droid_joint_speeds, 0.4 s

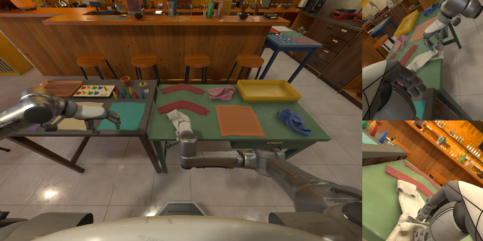R joints 36 26 -78 115 -16 -90 87, 541 -6 855, 32 0 -95, 95 3 32, 5, tips 17 42 133, 25 63 135, 6 63 135, -11 59 132. L joints 6 83 -9 134 93 -57 -16, 461 343 1000, 0 0 -100, -50 87 0, 69, tips 12 -8 134, 25 -94 135, 7 -93 135, -11 -94 131. Torso joints 763. Base. Head 0 50. Camera 131 2 1457, 64 0 -77, 0 -100 0

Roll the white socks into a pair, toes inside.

[-0.12, 0.01, -0.24, -0.12, -0.62, 0.05, 0.25, 1.00, 0.000, 0.000, 0.000, 0.000, 0.000, 0.000, 0.000, 0.000, 0.000, 0.000, 0.000, 0.000, 0.00, 0.00, 0.00, 0.00, 0.00, 0.00, 0.00, 0.33, 0.000, 0.000, 0.000, 0.000, 0.000, 0.000, 0.000, 0.000, 0.000, 0.000, 0.000, 0.000, 0.000, 0.000, 0.000, 0.000, 0.00, 0.00]
